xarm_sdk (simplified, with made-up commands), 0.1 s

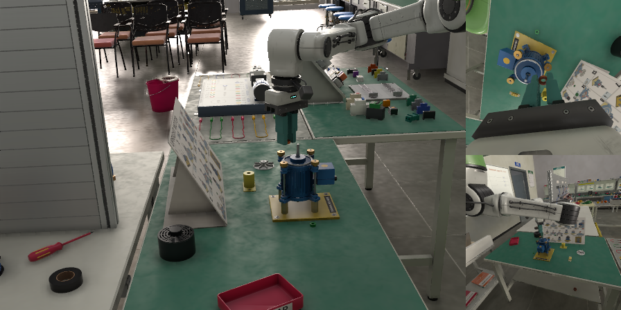R 706 -99 943, 1 0 -100, 83 56 1, 17. Base. Camera 839 1113 1369, 0 -93 -36, -100 2 -5
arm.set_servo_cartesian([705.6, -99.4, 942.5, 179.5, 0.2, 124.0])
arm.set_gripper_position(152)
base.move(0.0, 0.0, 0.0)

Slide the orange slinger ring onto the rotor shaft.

arm.set_servo_cartesian([676.5, -122.9, 942.2, 179.8, -0.1, 124.5])
arm.set_gripper_position(0)
base.move(0.0, 0.1, 0.0)
